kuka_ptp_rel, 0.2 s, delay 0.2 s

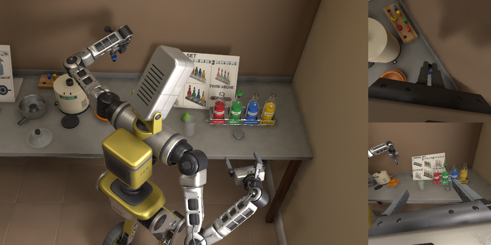R joints -35 26 71 133 -51 82 -53, 250 -323 299, 65 75 -16, 76 -64 7, 110. L joints 79 79 -68 93 -122 105 92, 412 568 249, 4 50 -87, 100 -8 0, 9. Torso joints 404. Base. Camera -707 -684 1588, 55 38 -75, 62 -78 6

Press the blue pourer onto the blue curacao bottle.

R: PTP_REL {A1 -0.01, A2 -0.10, A3 -0.09, A4 0.00, A5 -0.08, A6 0.02, A7 -0.11}
L: PTP_REL {A1 4.01, A2 -5.12, A3 -0.94, A4 -0.58, A5 1.21, A6 -1.07, A7 -8.06}
L: GRIP(0.2)
